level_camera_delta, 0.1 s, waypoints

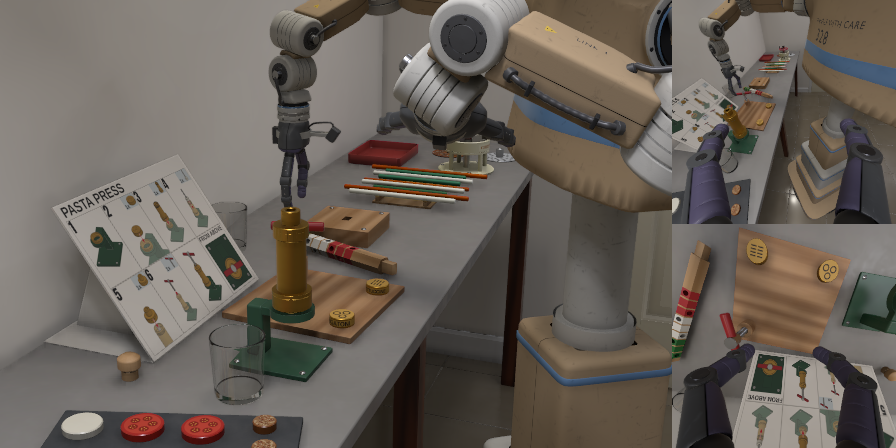R -77 470 1597, 0 100 -1, -25 0 -97, 68, tips 0 -43 146, 0 42 147. L 130 224 1028, 14 38 92, 98 6 -17, 126, tips 0 75 146, 0 -74 147. Base. Camera 1583, 0 31 95, 100 0 0

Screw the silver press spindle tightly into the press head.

R498516556500485501501t500499500i500501500 L500500500 B500500500
